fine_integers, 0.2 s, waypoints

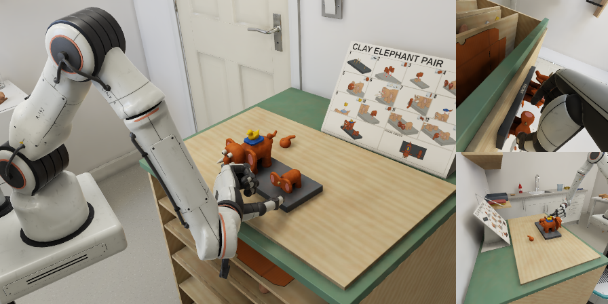R 528 -182 68, 94 13 -30, -12 99 2, 45, tips 21 20 176, 22 112 178, 9 62 105, -14 58 92, -30 56 82. Base. Camera 64 -934 730, 38 76 -52, 86 -50 -11
52805,-18190,6847,-1020,18772,1069,4535,2130,2043,17616,2162,11215,17773,870,6201,10479,-1397,5783,9239,-3033,5562,8155,0,0,0

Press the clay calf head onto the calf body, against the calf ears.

52868,-18096,7061,-1131,18847,1091,4425,2130,2143,17516,2062,11015,17273,887,6178,10478,-1402,5701,9393,-3033,5562,8455,1,13,0
